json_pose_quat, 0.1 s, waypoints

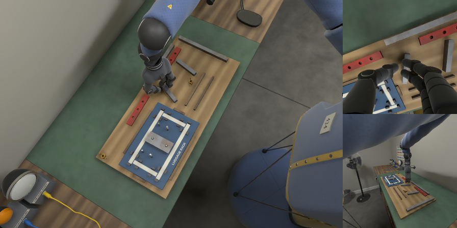R 710 -108 65, -2 -3 -100, -57 -82 4, 5, tips 0 -14 177, 15 14 178, -15 13 178. Base. Camera 470 322 992, 16 -33 -93, -95 -32 -5
{"arm": {"position": [0.710, -0.108, 0.065], "rotation": [0.017, 0.953, -0.301, -0.004], "gripper": 0.005, "thumb": [0.000, -0.014, 0.177], "index": [0.015, 0.014, 0.178], "middle": [-0.015, 0.013, 0.178]}, "base": [0.000, 0.000, 0.000]}

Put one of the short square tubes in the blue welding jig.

{"arm": {"position": [0.703, -0.110, 0.064], "rotation": [0.017, 0.953, -0.301, -0.003], "gripper": 0.027, "thumb": [0.000, -0.026, 0.177], "index": [0.015, 0.025, 0.178], "middle": [-0.015, 0.024, 0.178]}, "base": [0.000, 0.000, -0.001]}
